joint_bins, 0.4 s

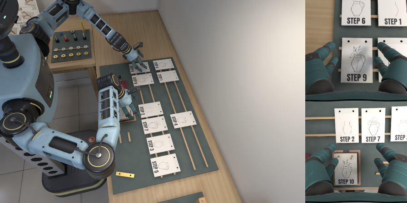R joints 85 39 -87 124 -119 90 -5, 454 -86 915, 43 -1 -90, -2 -100 0, 80, tips 19 -48 131, 19 49 131, -19 50 132, -19 -49 132. L joints 105 59 -125 111 -126 48 -21, 563 264 856, 58 -1 -82, -1 -100 0, 84, tips 19 50 131, 19 -50 131, -19 -50 131, -19 49 131. Torso joints 641. Base. Camera 384 -607 1711, 17 55 -82, 97 -23 5

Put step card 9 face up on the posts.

123 156 126 102 109 89 85 174 128 129 128 128 126 128 128 125 128 128 131 128 124 126 127 126 123 126 130 191 128 128 128 128 128 128 128 128 128 128 128 128 128 128 128 128
